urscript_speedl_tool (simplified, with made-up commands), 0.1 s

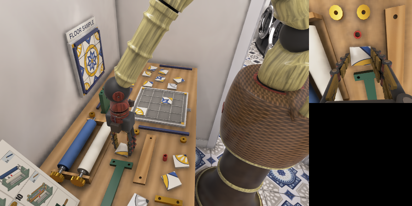R -104 620 502, 1 100 0, 95 -1 -32, 54. Base. Camera 646, 2 62 79, 100 -3 0

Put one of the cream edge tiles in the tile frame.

speedl(in_tool([0.002, 0.002, -0.049, 0.00, 0.00, 0.00]), a=5)
rq_move(168)
set_base([0.000, 0.000, 0.00])
